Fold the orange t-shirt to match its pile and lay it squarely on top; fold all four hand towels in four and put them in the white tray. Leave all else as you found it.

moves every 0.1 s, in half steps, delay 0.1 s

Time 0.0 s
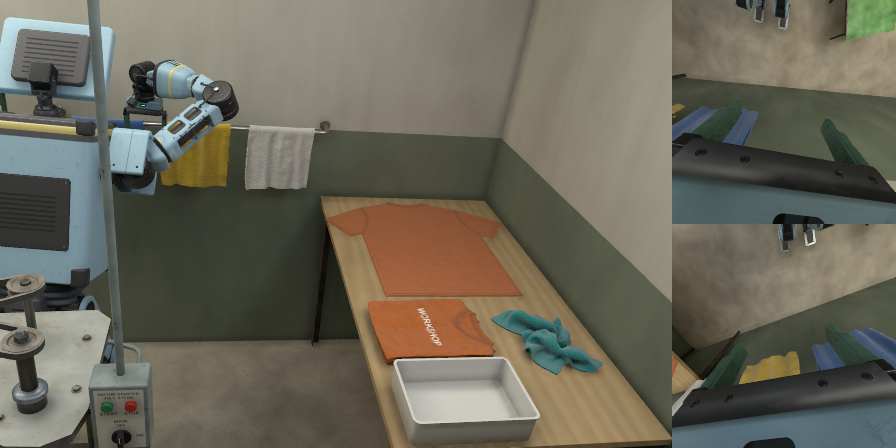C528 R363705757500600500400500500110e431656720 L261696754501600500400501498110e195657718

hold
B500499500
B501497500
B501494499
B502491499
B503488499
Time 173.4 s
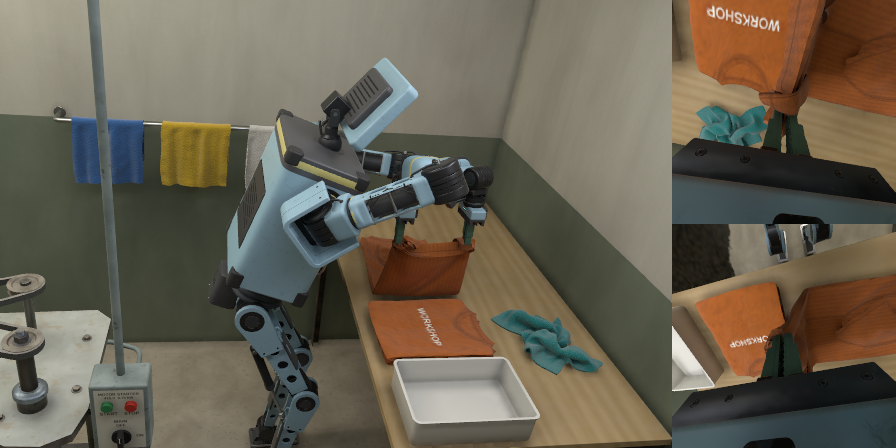C528 R577736668500600495486505599003e586653599 L631736676501600495485506599008e582702734

L500498506503500500500e500492506
L500500500e500494500
hold
hold
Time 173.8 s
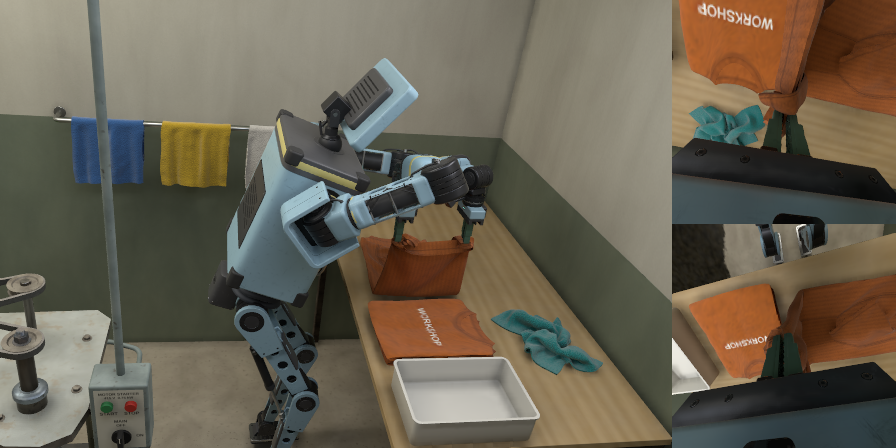C528 R577735668501600496486504599003e586653600 L631735676501600496485504599008e582701734

hold
L500500500 B500503500
B500509500
B500516500
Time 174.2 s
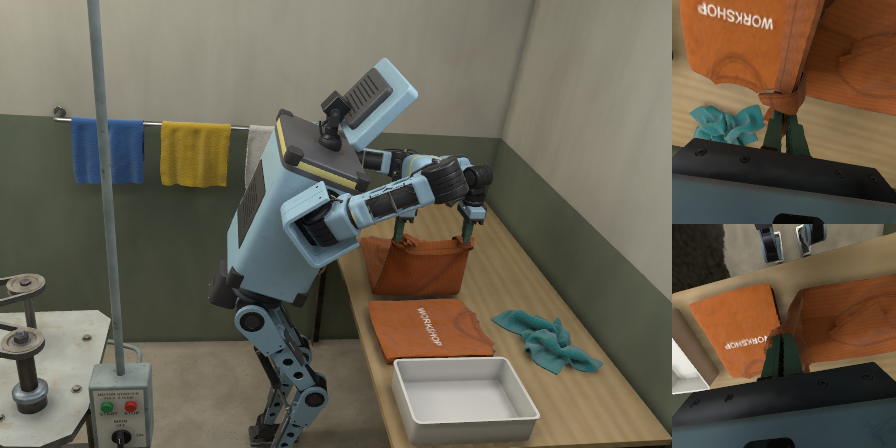C528 R577735669500600496486504599003e586653601 L631736677501600496485504599008e581701736

B500523500
B500528500
B500532500
B500533500
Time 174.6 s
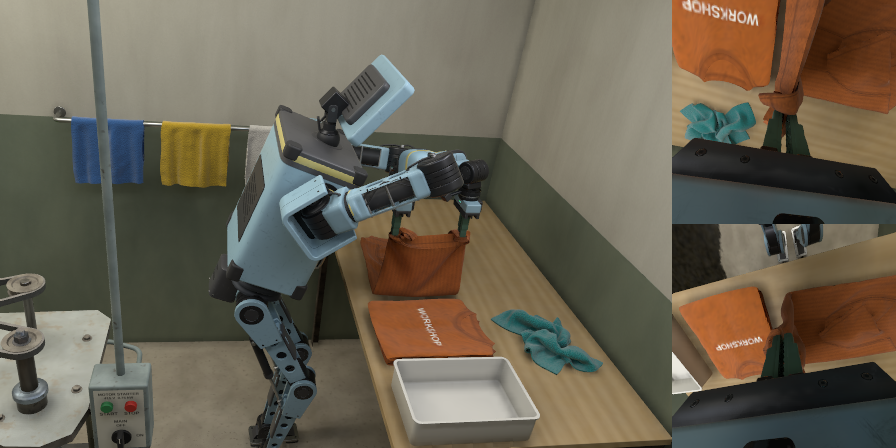C528 R575735681501600496486504599003e584653612 L629735689501600496484504599008e580701747

B500534500
B500532500
B500529500
B500525500
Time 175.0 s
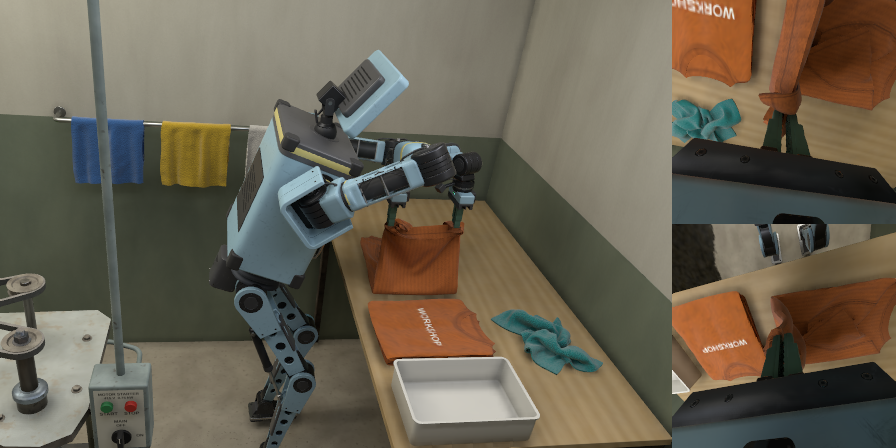C528 R573735695501600496486504599003e582653626 L627735704501600496484505599008e578701761

B500520500
B500513500
hold
hold
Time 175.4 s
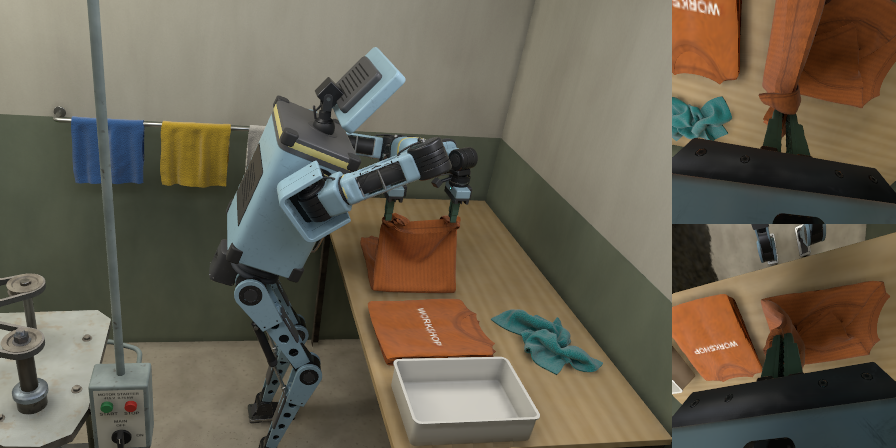C528 R572735702501600495486505599003e581653632 L626735710501600495485505599008e577701767

hold
hold
hold
hold
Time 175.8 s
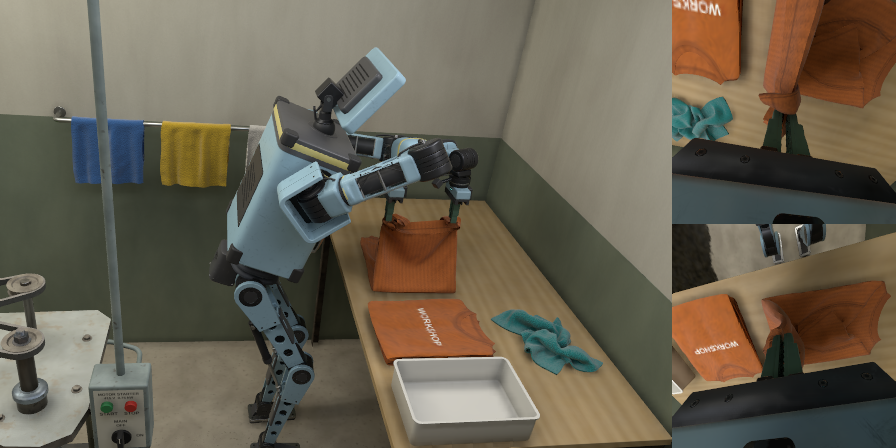C528 R572735701501600496486504599003e581653632 L626736709501600496485504599008e577701767

hold
hold
hold
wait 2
R499502510503500500500 L499504510503500500500
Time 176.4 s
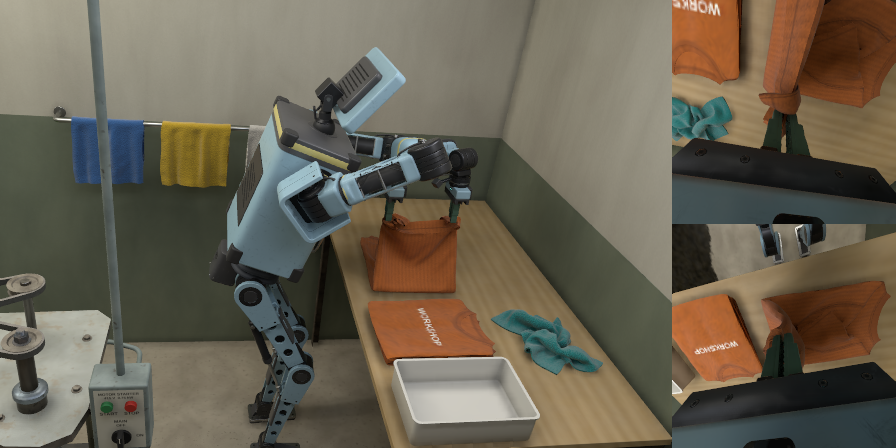C528 R572735701501600496486504599003e581653632 L626735709501600496485504599008e577701767

R496506521507500501500 L496506521507500501500e502492513
R494510533510500501500 L495510534511500503500e499486524
R494514541514500503500 L494512541513500501500e501482528
R492518548516500504500 L491520550514500503500e499484535
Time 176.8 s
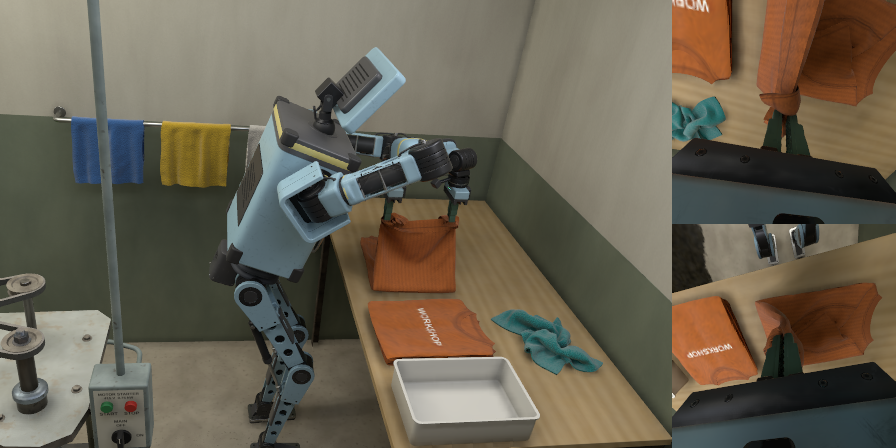C528 R572737706500600501486499599003e583655635 L625737714500600502485498599008e577699771

R491522552518500504500 L492522554517500503500e498482534
R490524554520500502500 L494526555518498504500e498484526
R491526552520500502500 L492528554518498504500e499492521
R492530548518500504500 L491530550518500504500e498494520
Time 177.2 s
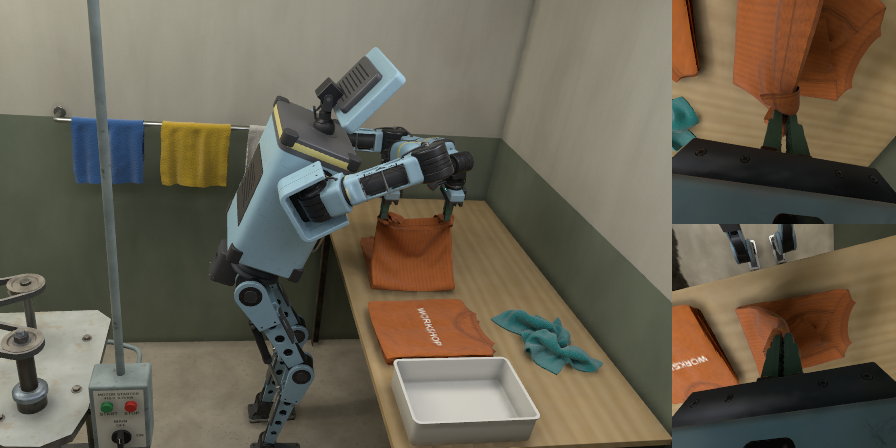C528 R570742718498599514486486598003e586659641 L624742726498599514484486598008e577696778

R492534545517500503500 L492534548518500504500e499494516
R492534545517500503500 L494534544517500503500e497498517
R491538544517500503500 L494540544514500503500
R494542541514500503500 L494542541514500503500
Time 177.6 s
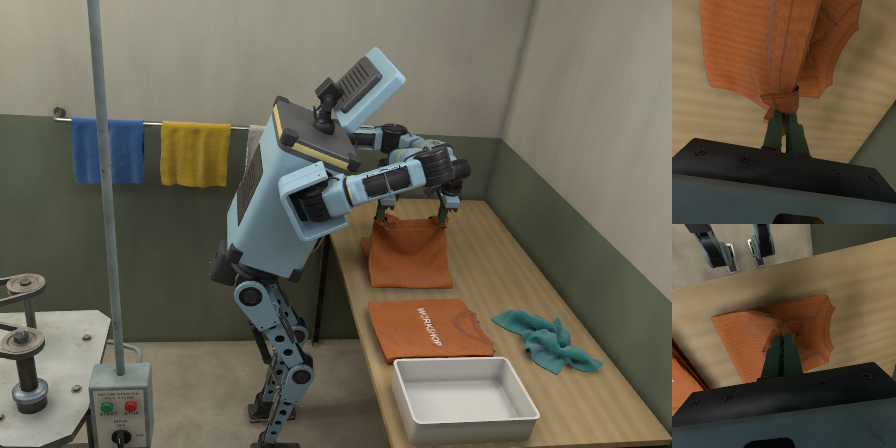C528 R568750728496596526486473595003e589666646 L622750736496596527485473595007e576697782

R494544538514500503500 L494544538514500503500
R494546535517500503500e510536524 L495548537514500503500
R492548534517500503500 L496548535514500503500
R494546533514500503500 L495548531514500503500
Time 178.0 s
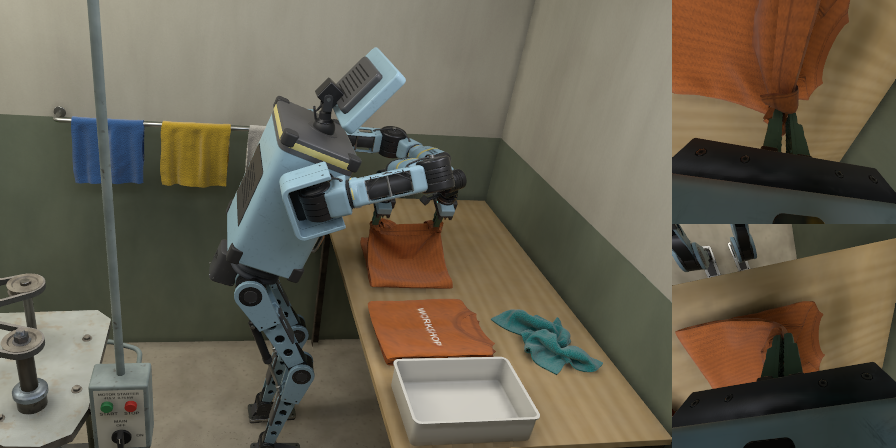C528 R567760736494593537487463592003e592674652 L621759744494593536485463592007e576701783

R495548531514500503500 L493550530514500503500
R495546528514500503500 L496548527513500501500
R495548526514500503500e509554511 L498550526513500501500
R496548524513502501500e507556510 L496550524513500501500
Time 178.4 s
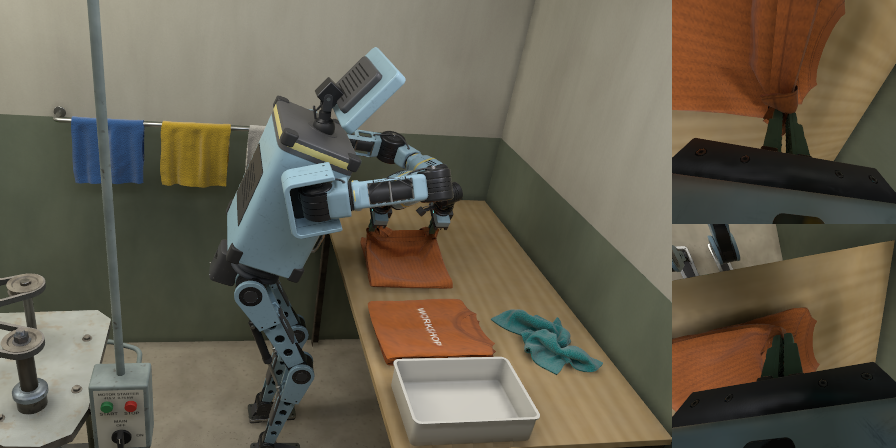C528 R566770742493589546487454588003e594685655 L620770750493589546486454588007e576707783

R496548521513502501500 L496550521513500501500
R498542520511500503500 L499544518511500500500
R497538514510500501500 L499540513510500501500e498516484
R499530510508500500500 L499530510507500501500
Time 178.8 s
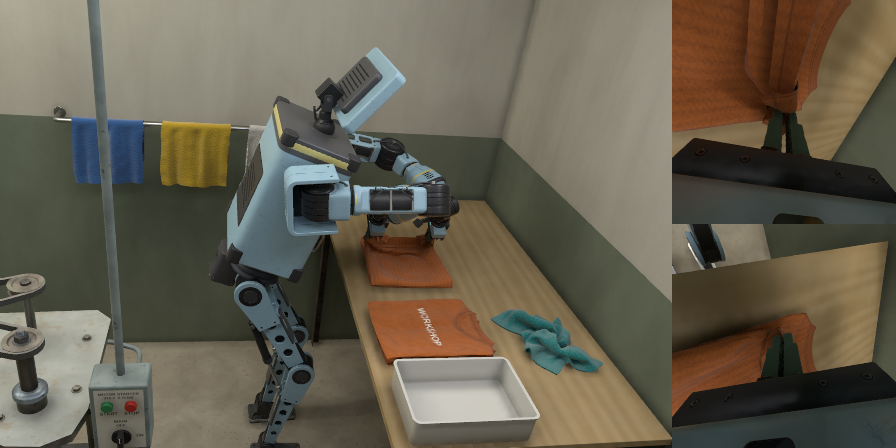C528 R566780747492584553488446584003e595698655 L619781755492584553486446583007e575712780

R499524507507500501500 L499522507
L499512504503500500500
hold
R500500500 L500500500
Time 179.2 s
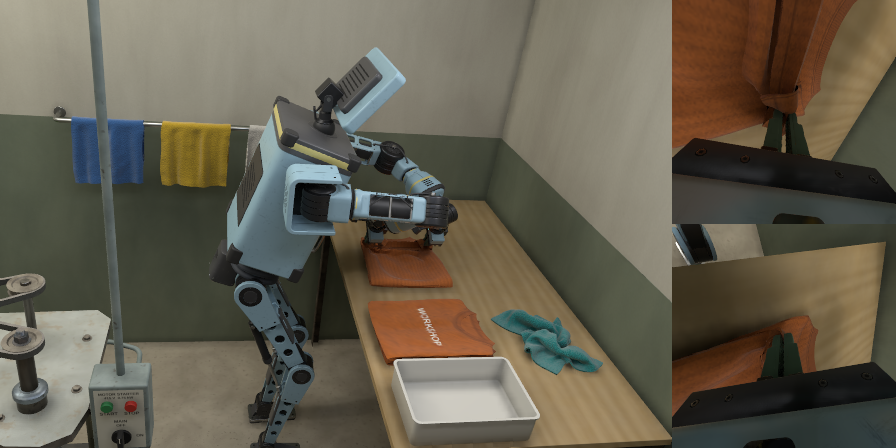C528 R565785748492582556488443581003e595702654 L619785756491582556487443581007e575713779

hold
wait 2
R499502504 L501502504
R499504507 L500506508
R499506510 L499508510
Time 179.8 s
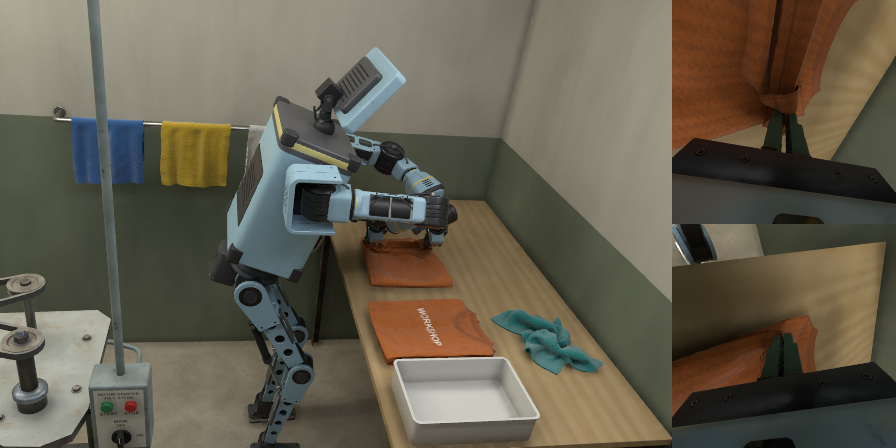C528 R565785748492582556488443581003e595703655 L619785757491582556486443581007e575714779

R499506510500500500511 L497506509500500500507
L499502504
hold
R500500500
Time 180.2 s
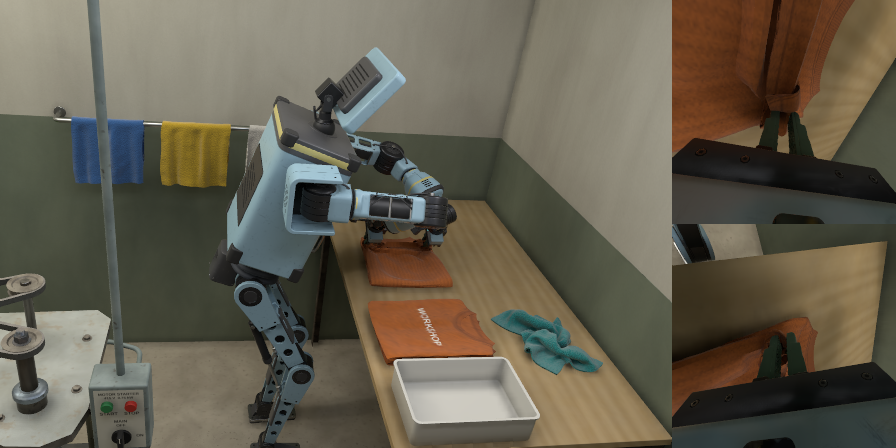C528 R565786750492582556488443582014e595704656 L618786758491582556486443581014e575714780

hold
L500500500
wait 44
R500500500500500500510 L500500500500500500510
R500498500
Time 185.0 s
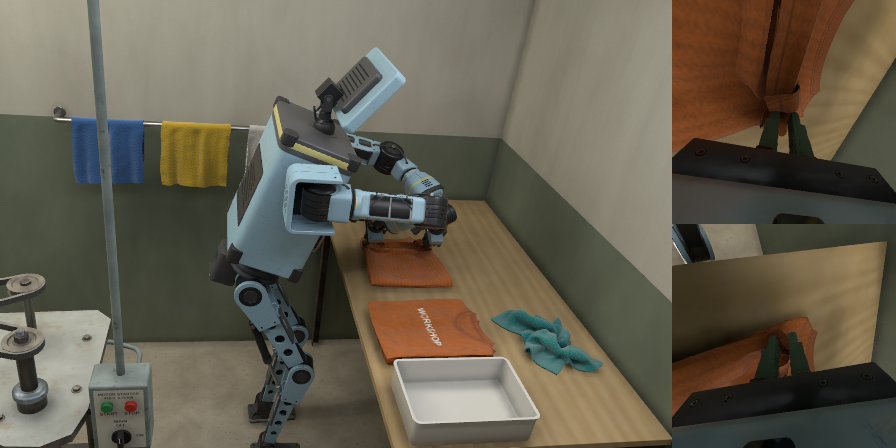C528 R565786750492582556488443581017e595704656 L618786758491582556487443581016e575714780

R500498500500500500510 L500498500500500500512
R500498503 L500498503
R499498504 L499498504
R499498510497500500500 L497498509497500500500
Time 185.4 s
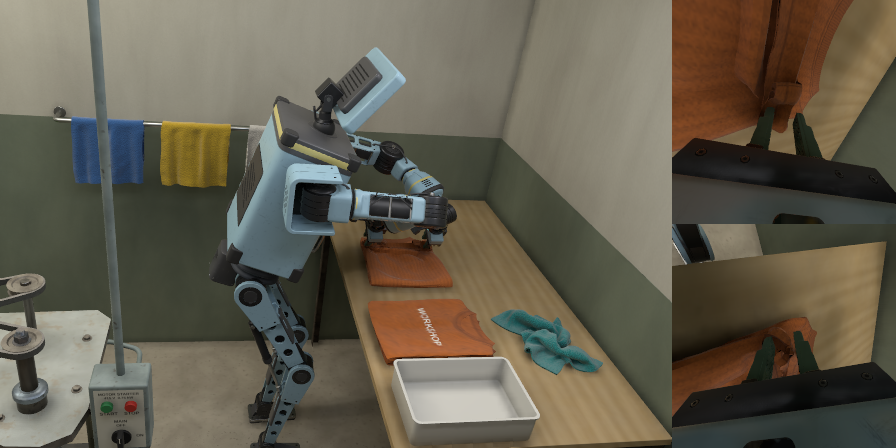C528 R565786750492582556488443581027e595703657 L618786758491582556487443581028e575714781

R499500513496500499500 L499498513494500500500
R497500517493500499500 L498500520493500499500
R498500523490500499500 L496500524493500499500
R496496527489500497500e488472553 L496496527490500499500
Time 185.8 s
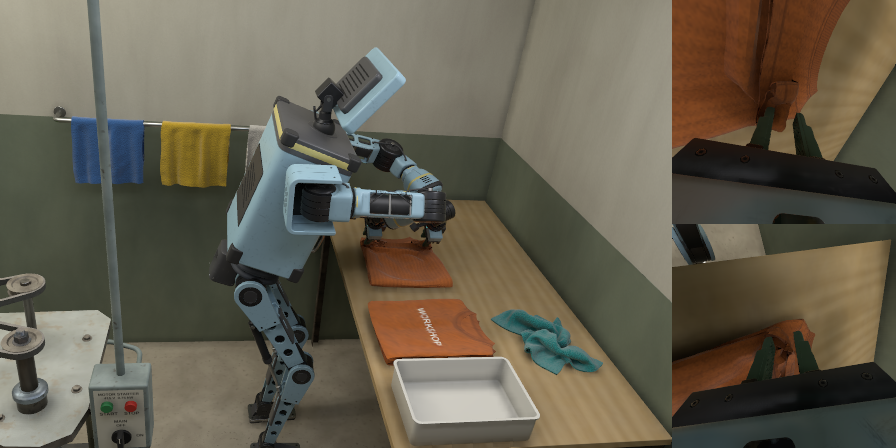C528 R565785754492585552488447584027e594700664 L618785762492585552486447584028e574713787

R495496528486500497500 L495494528486500497500
R498494528483500497500 L493492530483500497500
R498490528482500496500 L493490530480500498500
R498484528477500495500 L495484528477500498500
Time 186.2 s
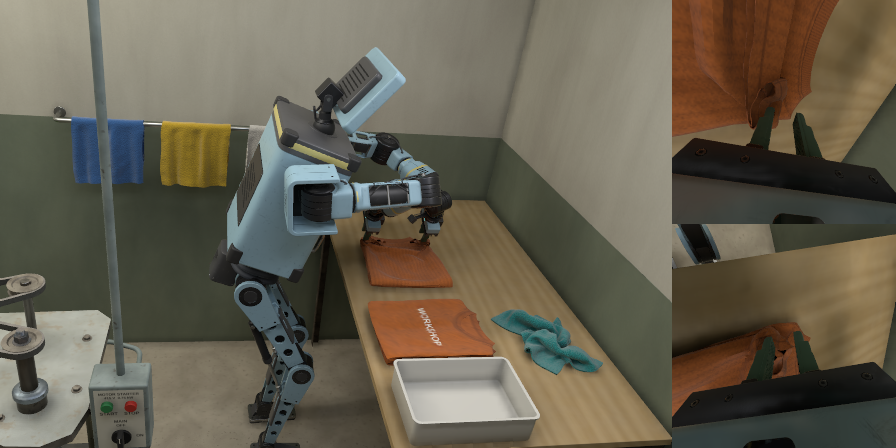C528 R564784760494591541487458590027e590694676 L617784769494591541485458590028e570711800

R498480526476500496500 L498478526476500496500e476482563
R497476517476500496500 L497474517476500496500e476480554
R499470507477500495500e484488529 L499470507476500496500
R501466496477500495500e492500514 L500468494477500498500
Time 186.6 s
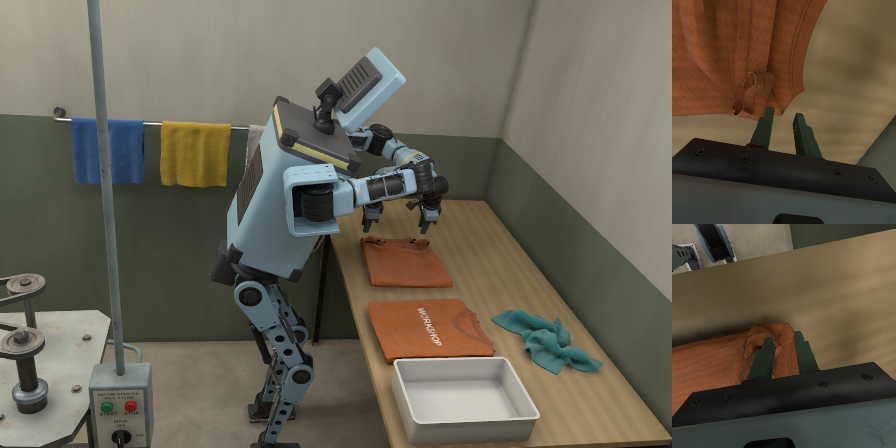C528 R563778764497597525486475596027e585690685 L616778772497597524484476596028e565707812

R501466487479500496500e497506506 L501466487479500499500
R505460480480500498500e500498500 L504460479480500498500
R507458473480500498500e500486497 L504456473480500498500
R508460469482500496500 L504460470483500497500
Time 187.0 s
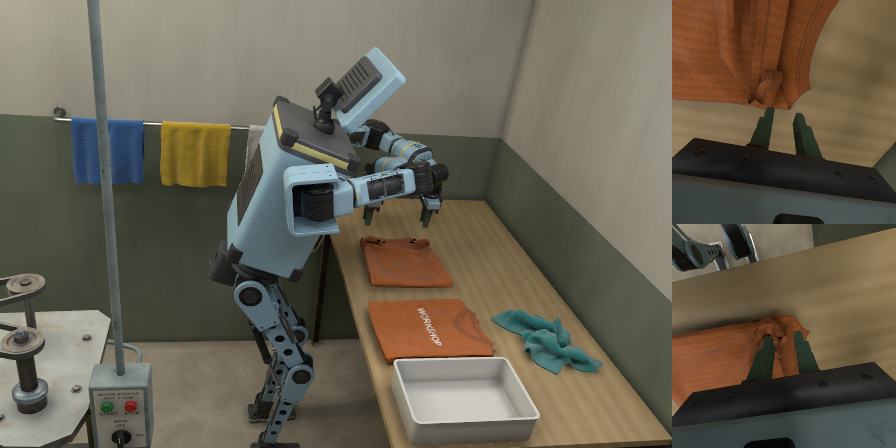C528 R564770760498600509486491599027e585689685 L617770768499600509484491598028e563705816

R505464469484500496500 L505462469486500497500
R505470472489500497500 L504470470487500499500
R505476477490500499500 L504476476490500499500
R503488486 L501488487
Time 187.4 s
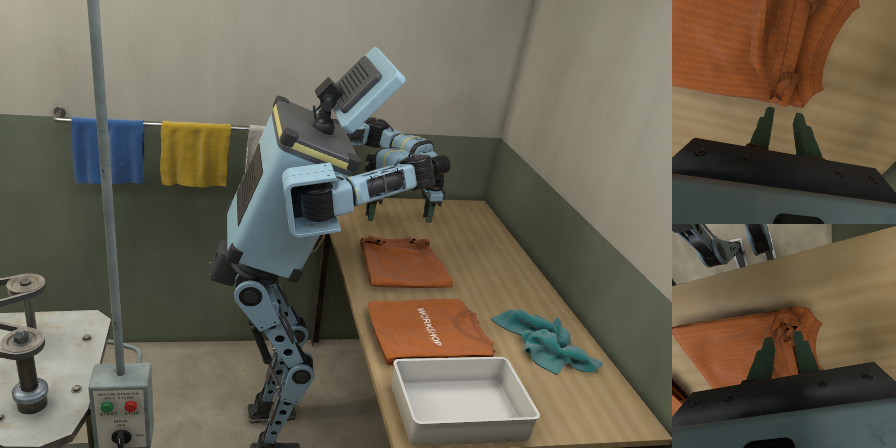C528 R565763754500600500486500599027e585684684 L618763762501600500484500599028e563704816

L501496496
R500500500
hold
R500500500500500500497 L500502500500500500497
R506506491500500500497 L500506492497500500500
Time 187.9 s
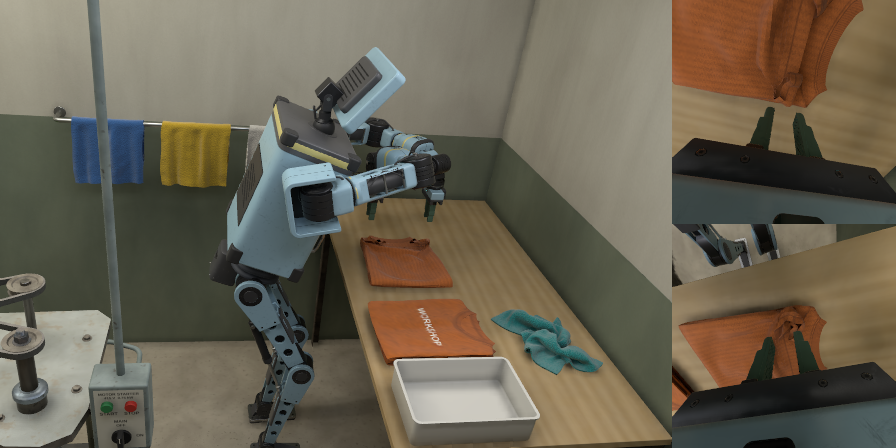C528 R565762754500600499486501599027e585684684 L618762762501600499484501599027e563703816

R510512481500500500497 L501512482497500500497
R514518471 L502518472494500500500
R518524467500500500494 L502524466493500499494
R519530463 L504530462491500497500
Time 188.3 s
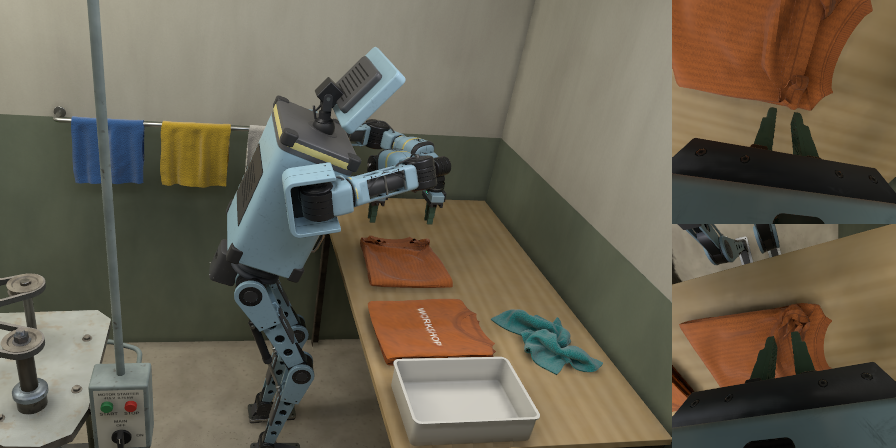C528 R567765749500600499486501599016e587685679 L618765757501600496484504599016e564706813

R519534463500500500494 L504534462490500499494
R518538467 L502538466490500499500
R512540473 L501540473490500499500
R507544484 L500542480489500497500e496522499
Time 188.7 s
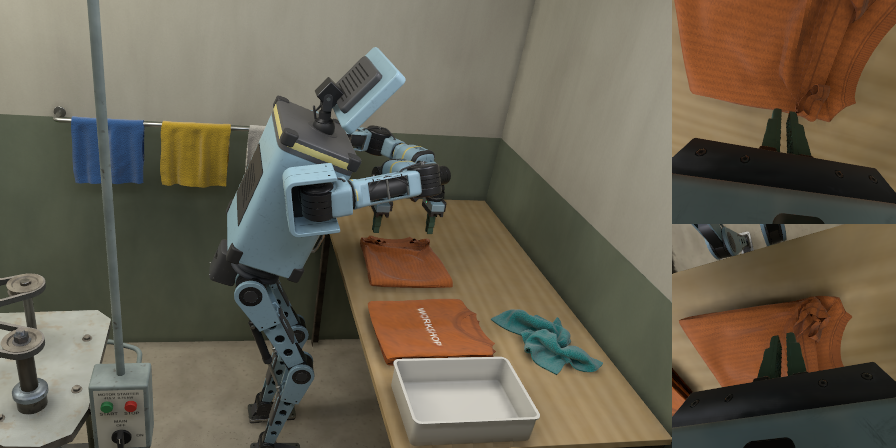C528 R571773741500600499486501599009e590689674 L619773750502599489484511598009e565712810

R504546490500500500491 L500546489489500497491
R501550496 L499550496490500499500
R501550499 L497552497493500499500
R499540501 L499540499493500499500
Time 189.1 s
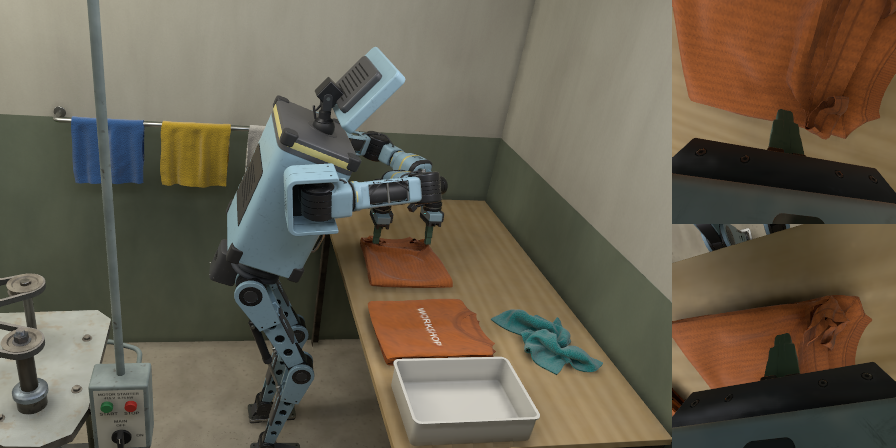C528 R572784739500600499486501599000e590695674 L618783747503598482484518597000e563718811

R497528506503500500500 L499528504493500499500
R496516521504500501500 L496516521
R494508538507500501500 L494510538
R491506550507500501500e488510530 L491506550
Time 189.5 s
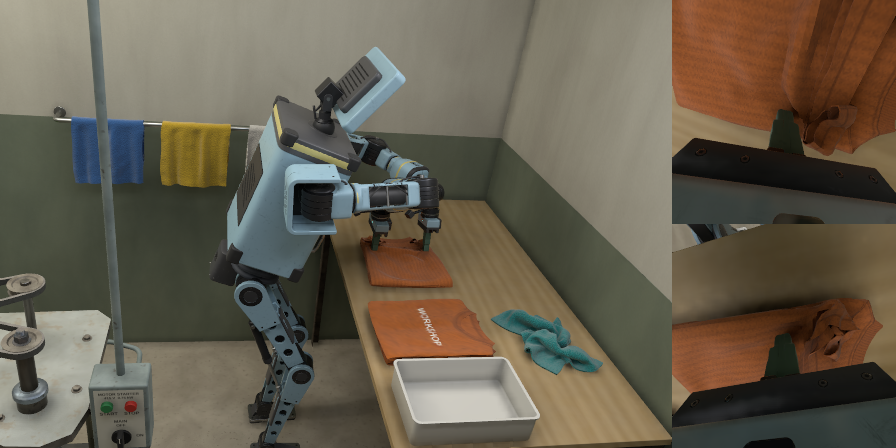C528 R571789742499600501486499599000e589699677 L618789750504598479484522596000e560721814

R492506551508500500500e486510531 L491506552
R492504551513500501500e490514521 L492504551503500500500
R494504550517500503500e493516513 L495504548
R494504547517500503500 L494506547504500501500
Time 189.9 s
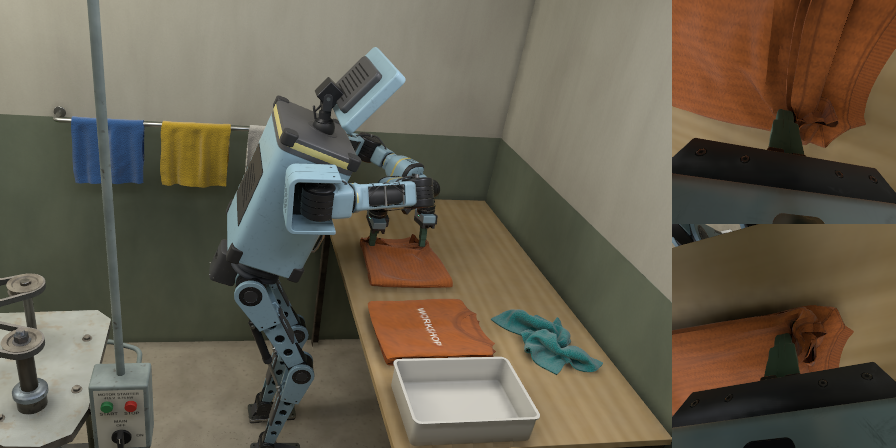C528 R570790754499600509486491599000e587702682 L616790761504598480485521597000e556720821

R491504547517500503500 L494506547504500501500
R491506550517500503500 L492506548507500501500e486488520
R492506548517500503500 L491506550510500501500
R492506548517500503500 L492506548513500501500
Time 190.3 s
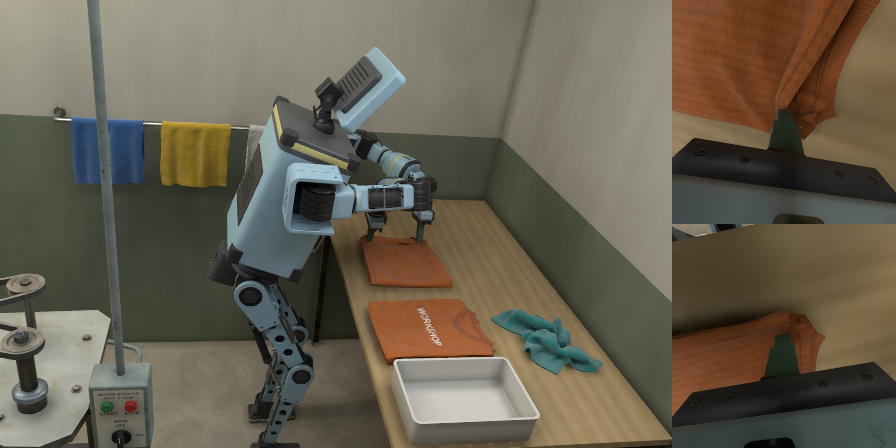C528 R568791764497598521486479597000e585706684 L614791772503599484484517597000e553718825

R492506545517500503510 L492508545511500503510
R495498531514500503507 L496500533511500503507
R499488516510500501504 L497490517511500503500
R500470503 L499470504510500501500
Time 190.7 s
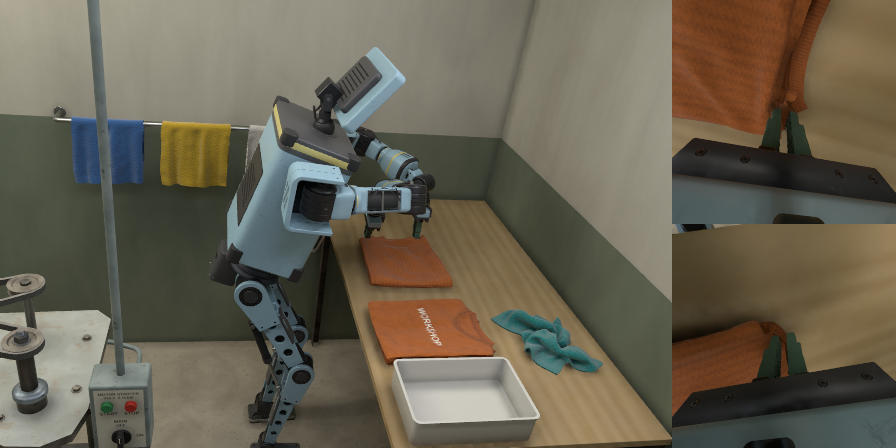C528 R567792772495595532486468594004e584709685 L613792780501600492484508598004e552717826

R501454499500500500510 L500452503508500500511
R501448499497500500500 L500446503507500501500
R500448500494500500505 L499450501507500501516
R501456493490500499500 L501456496
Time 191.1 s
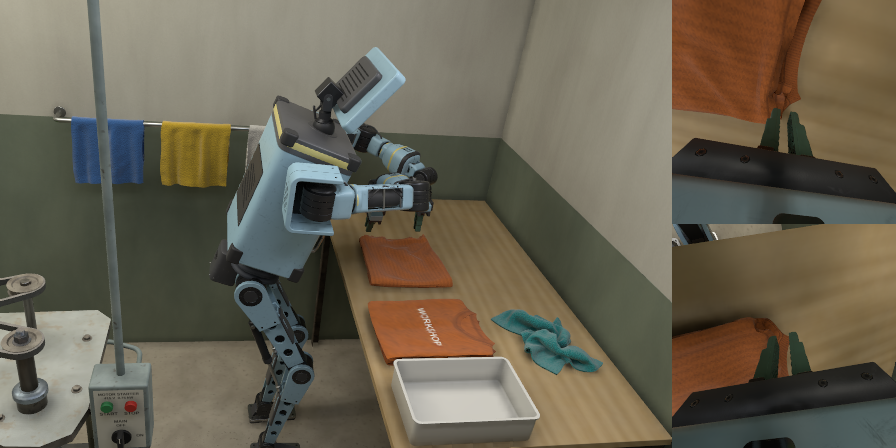C528 R567782772495595532487468594021e586702684 L613782781501600498484502599021e553712827

R501462484486500497504 L504460490501500501505e508476497
R502466477483500497500 L504466482
R502468472483500497505 L505466474500500500505
R504470465483500497500 L506468467
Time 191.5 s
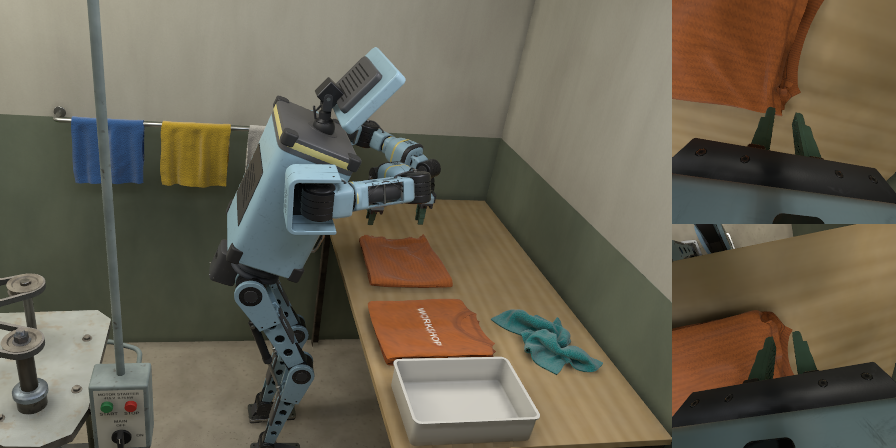C528 R567773768497598521486478597030e586695685 L614774778500600499484501599031e555708826

R505470457482500496505 L508470460500500500504
R505472452483500497500 L508472455
R506476450483500497503 L509474453500500500504
R505480452486500497500 L509480453
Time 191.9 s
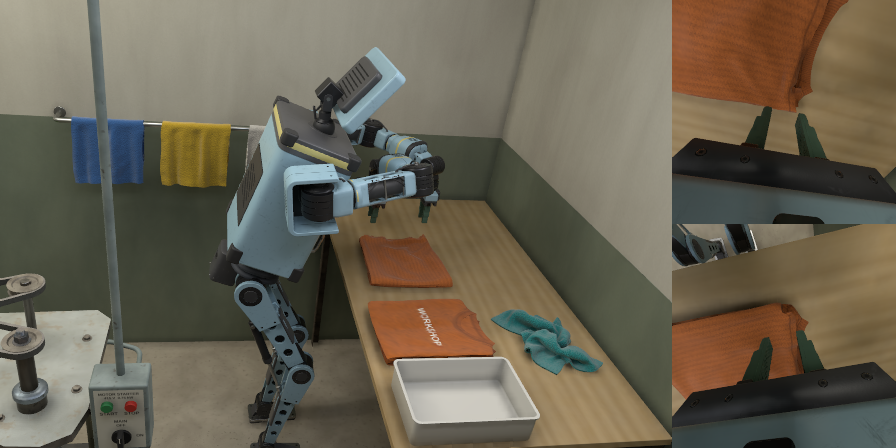C528 R568767759499600509486491599038e587689682 L615767769501600499484501599039e560706820

R503484456487500499500e504472484 L508484457
R504488465490500499500 L508488466e518490476
R504492473491500497500 L507492473e514490480
R501496484 L504496484
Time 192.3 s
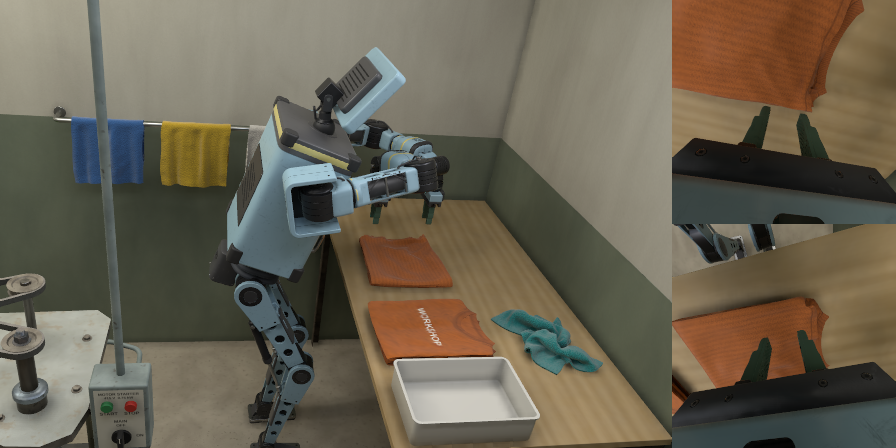C528 R569764750500600501486499599038e587684679 L617764760500600499484501599039e564704815

R500500494497500500503
hold
hold
hold
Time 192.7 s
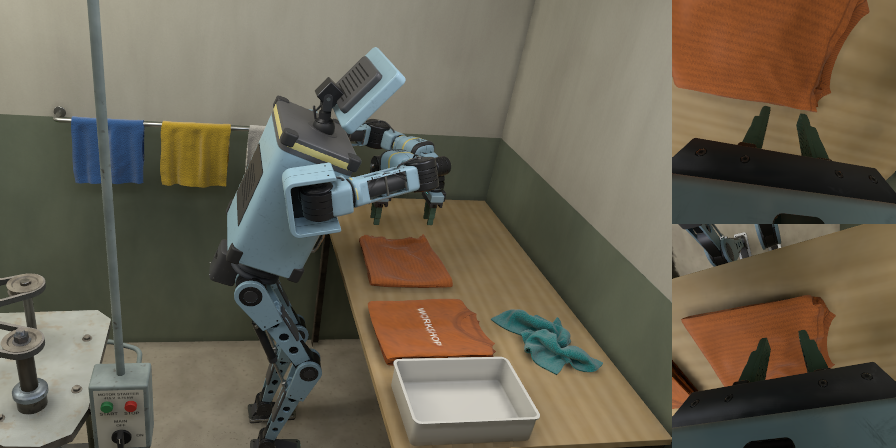C528 R569763749500600499486501599041e587684679 L617764759500600499484501599039e564704814

hold
B500499500
B498495500
B496490500
B494484500
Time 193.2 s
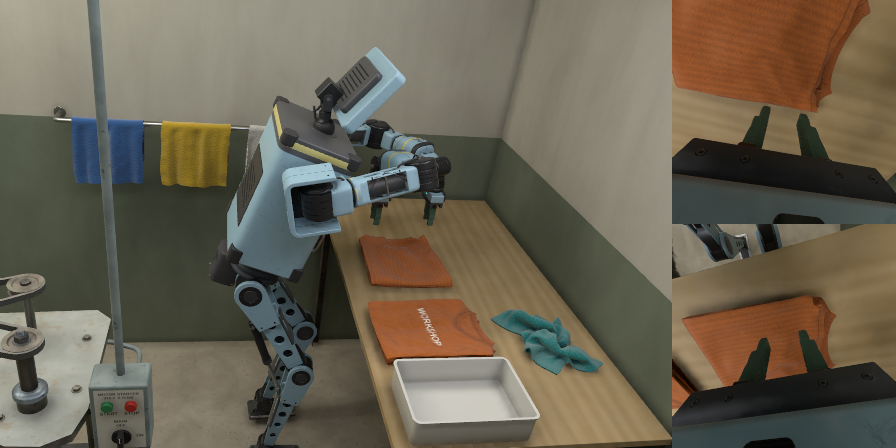C528 R568764747500600499486501599041e587684677 L617764757500600499484501599039e564704812

B492480501
B491475501
B490472501
B488469501
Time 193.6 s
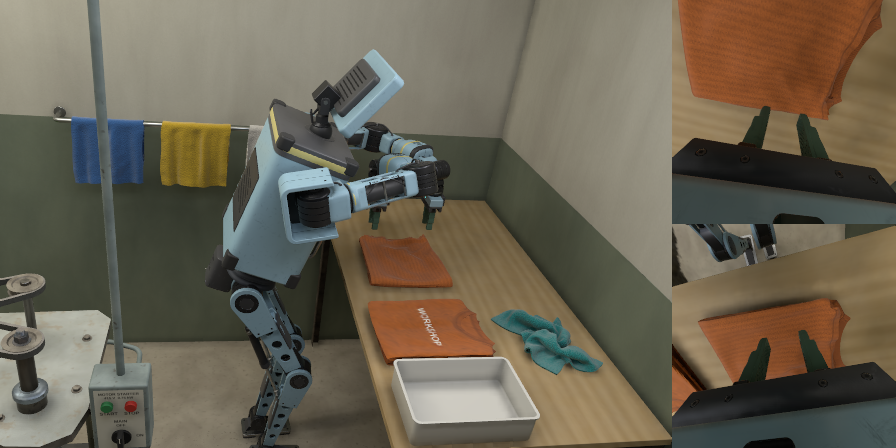C528 R566764737500600499486501599041e585684667 L615764747500600499484501599039e561704802

B487466501
L499498499 B487464500
B487463500
B486463501
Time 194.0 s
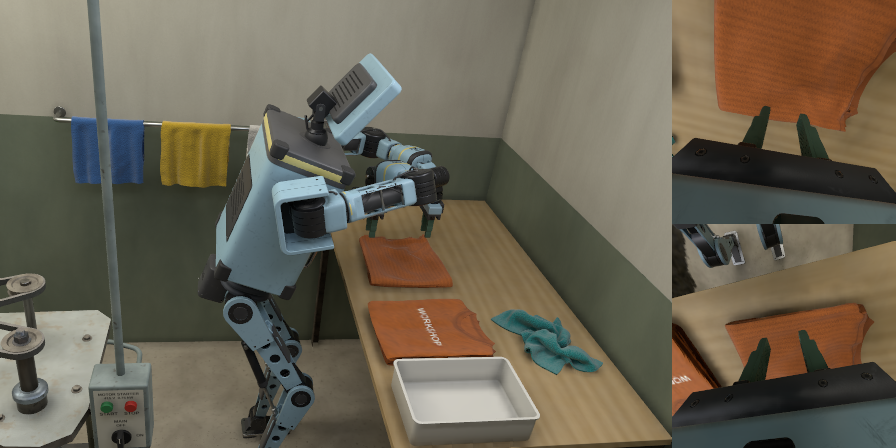C528 R563763721500600499486501599041e581684651 L611763731501600499484501599039e558704786

B486464501
B487465501
B488467501
R501500501 B489470501
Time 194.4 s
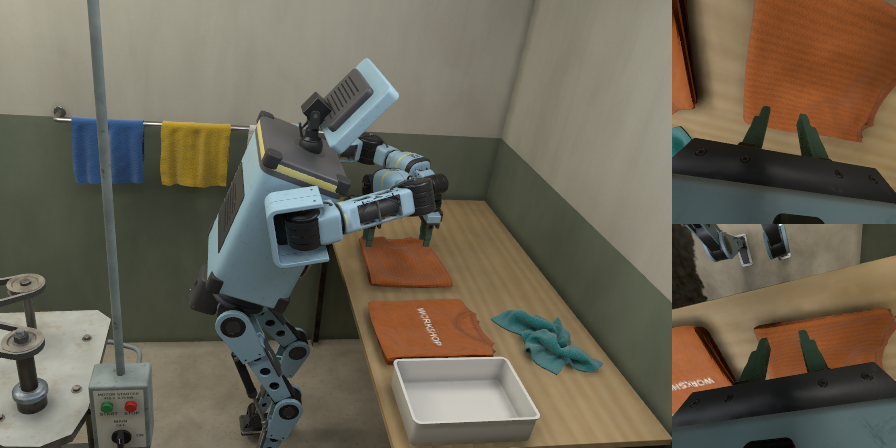C528 R559763705500600499485501599041e578684635 L607763715501600499483501599039e554704770

B490474500
B492478500
B493483500
B495488501
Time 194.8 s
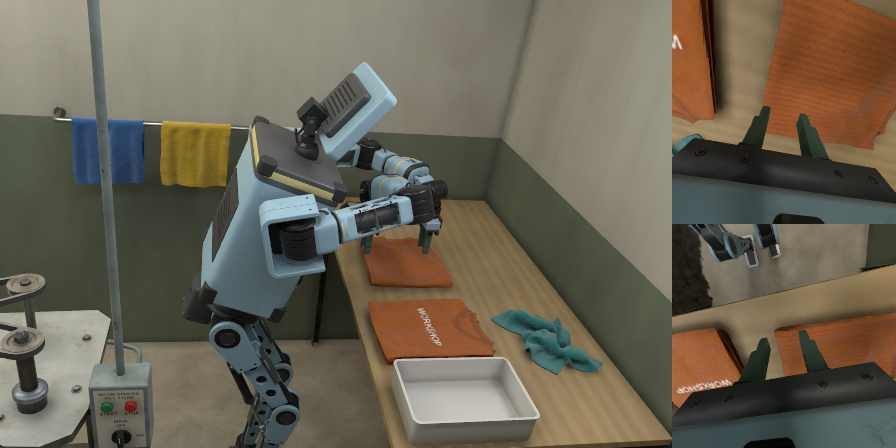C528 R557763694500600499485501599041e576684625 L605763705501600499483501599039e552704760

B497493501
hold
hold
R501500501500506500500 L501500501500506500500
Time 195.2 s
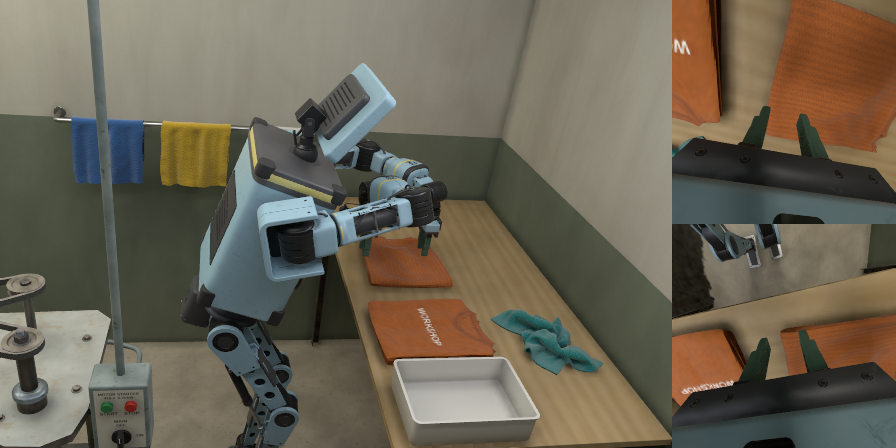C528 R556763693500600499485501599041e575684623 L605763703501600499483501599039e551704758

R503500500500514500500 L503500500500514500503
R503500500500520500500 L507500498500520500500
R504502501500524500500 L507502498500524500500
R506502503500530500500 L508502500500530500500
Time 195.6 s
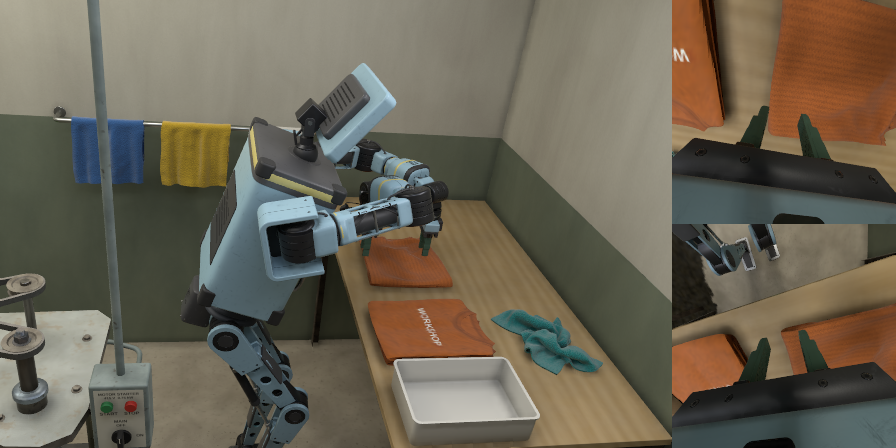C528 R557764693500600499499501600041e575684623 L606764703500600499497501600042e551705757

R507502501500536500500 L510502501501536499500
R506502500500538500500 L511502500501538499500
R506502500500538500503 L511502500500538500500
R507502501500536500500 L511502500500536500500
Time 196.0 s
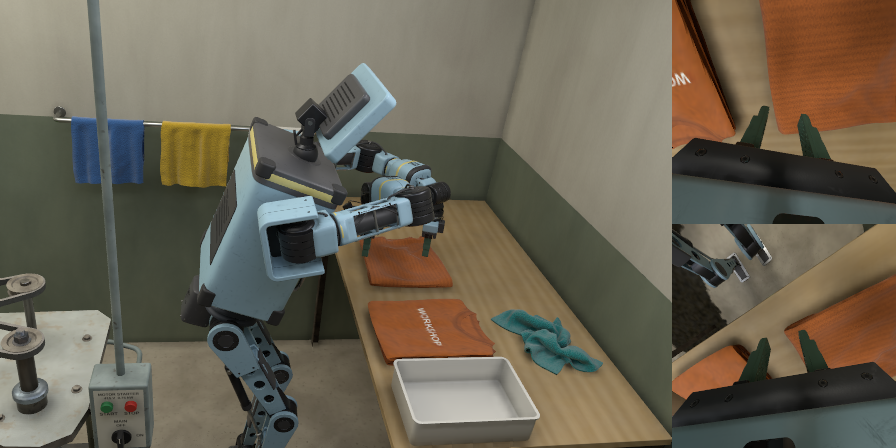C528 R558764693500600499526501597041e575684623 L608764703500600499524501597042e552705756

R509504503499536499500 L511504500501536499503
R507504501499538499500 L511504500501538499500e504494493
R506504500500538500500 L510504501500538500500
R507504501501538499500 L510502501500538500500
